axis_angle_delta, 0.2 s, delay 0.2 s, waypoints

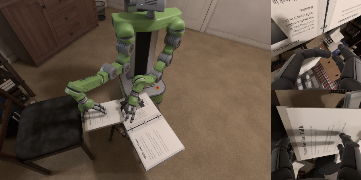R 461 -518 541, 18 24 -95, -4 97 23, 126, tips 18 -75 146, 18 74 147, -18 74 147, -18 -75 146. L 518 -316 530, 50 -53 -68, 84 12 53, 32, tips 18 69 147, 18 21 107, -18 -63 147, -18 58 147. Camera 984 -425 1406, -59 21 -78, 29 95 4

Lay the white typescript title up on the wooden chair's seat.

right position: -3.5 -4.8 -0.1; rotation: 0.12 -0.02 0.99 2.3; gripper: 11.8; thumb: 0.0 2.0 0.6; index: 0.0 0.0 0.0; middle: 0.0 0.0 0.0; ring: 0.0 2.3 0.6
left position: -3.4 -6.3 0.3; rotation: -0.38 0.11 0.92 4.8; gripper: 3.2; thumb: 0.0 0.0 0.0; index: 0.0 0.0 0.0; middle: 0.0 0.4 0.2; ring: 0.0 0.0 0.0
